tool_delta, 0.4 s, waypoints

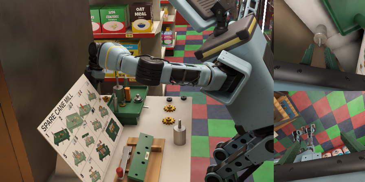R 358 442 1783, 0 100 0, 42 0 91, 110. L -249 606 1246, -26 95 -16, 52 0 -86, 30. Base. Camera 741, -3 44 90, 100 7 0

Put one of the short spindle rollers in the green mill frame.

R500500500 L500501536503500508500 B500500500
